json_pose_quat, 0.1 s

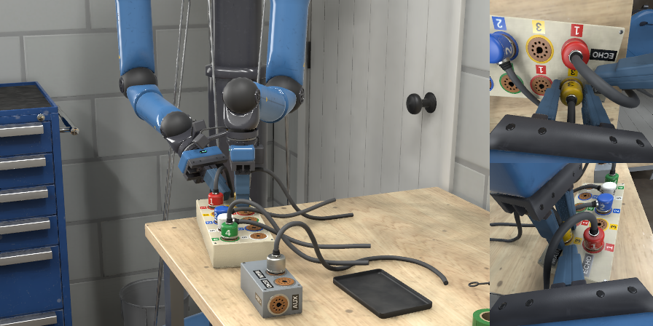R 429 174 70, 49 72 -50, 83 -56 1, 0. L 449 224 70, 0 0 -100, -91 -41 0, 36. Camera 2011 809 608, -90 -33 -27, -35 94 0
{"right": {"position": [0.429, 0.174, 0.070], "rotation": [0.231, -0.764, -0.408, -0.443], "gripper": 0.000}, "left": {"position": [0.449, 0.224, 0.070], "rotation": [0.000, -0.839, 0.544, 0.001], "gripper": 0.036}}

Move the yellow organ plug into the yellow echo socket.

{"right": {"position": [0.426, 0.171, 0.044], "rotation": [0.222, -0.778, -0.416, -0.415], "gripper": 0.001}, "left": {"position": [0.452, 0.225, 0.065], "rotation": [-0.001, -0.839, 0.544, 0.001]}}
